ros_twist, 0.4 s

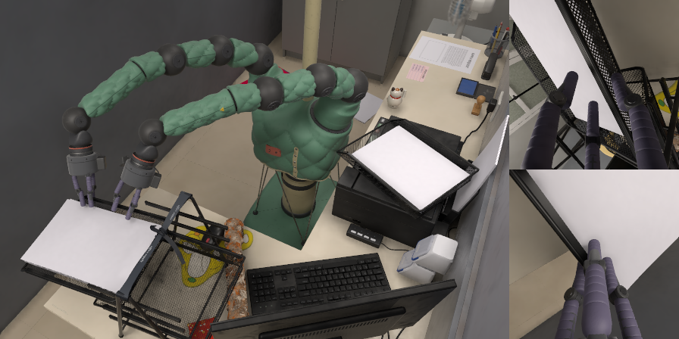R 799 -343 942, 47 27 -84, 86 9 50, 21. L 783 -211 963, 63 -13 -76, -77 -7 -63, 45. Camera 1233 501 1948, -57 -35 -75, -48 88 -4

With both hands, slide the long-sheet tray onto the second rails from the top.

right_twist: {linear: {x: -0.002, y: -0.001, z: 0.003}, angular: {x: -0.02, y: -0.01, z: -0.01}}
right_gripper: {position: 0.000}
left_twist: {linear: {x: 0.001, y: -0.046, z: 0.001}, angular: {x: 0.00, y: -0.21, z: -0.01}}
left_gripper: {position: 0.053}
